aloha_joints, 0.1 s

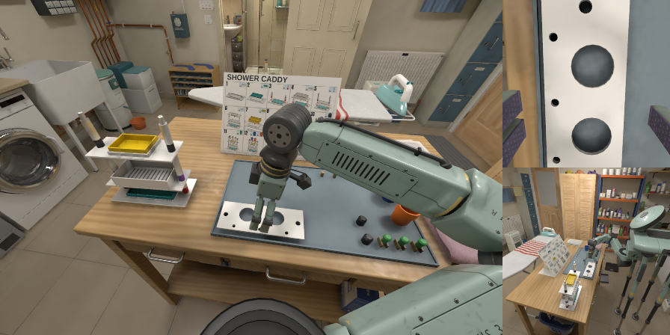R joints 71 101 -69 134 116 -89 -23, 543 28 72, 0 15 -99, 100 0 0, 106. Torso joints 607. Base. Head 8 42. Camera 238 12 492, 73 10 -68, 14 -99 0
[1.246, 1.766, -1.200, 2.340, 2.032, -1.552, -0.409, 0.88, 0.607, 0.000, 0.000, 0.000, 0.141, 0.741]

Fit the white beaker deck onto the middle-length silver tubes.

[1.252, 1.751, -1.224, 2.356, 2.003, -1.541, -0.407, 0.88, 0.607, 0.000, 0.000, 0.000, 0.142, 0.741]
